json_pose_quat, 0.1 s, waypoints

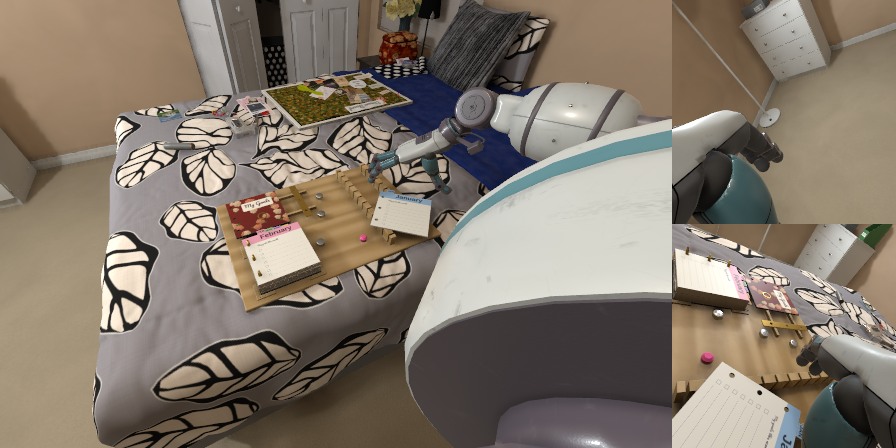R 355 -725 795, 0 0 -100, 97 24 0, 119, tips 21 -41 132, 30 157 134, 6 157 135. L 788 338 1074, 0 0 -100, -100 0 0, 119, tips 22 14 152, 30 -130 154, 6 -130 154. Base. Head -60 45. Camera 202 -70 1299, 35 -61 -71, -87 -50 0
{"right": {"position": [0.355, -0.725, 0.795], "rotation": [0.001, -0.617, -0.787, 0.000], "gripper": 0.119, "thumb": [0.021, -0.041, 0.132], "index": [0.030, 0.157, 0.134], "middle": [0.006, 0.157, 0.135]}, "left": {"position": [0.788, 0.338, 1.074], "rotation": [0.000, 0.707, -0.707, 0.000], "gripper": 0.119, "thumb": [0.022, 0.014, 0.152], "index": [0.030, -0.130, 0.154], "middle": [0.006, -0.130, 0.154]}, "base": [0.000, 0.000, 0.000], "head": [-1.048, 0.784]}

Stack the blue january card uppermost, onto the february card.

{"right": {"position": [0.355, -0.725, 0.765], "rotation": [0.003, -0.620, -0.784, -0.004], "thumb": [0.021, -0.037, 0.137], "index": [0.030, 0.152, 0.138], "middle": [0.006, 0.152, 0.139]}, "left": {"position": [0.788, 0.338, 1.073]}, "base": [0.000, -0.001, -0.001], "head": [-1.046, 0.785]}
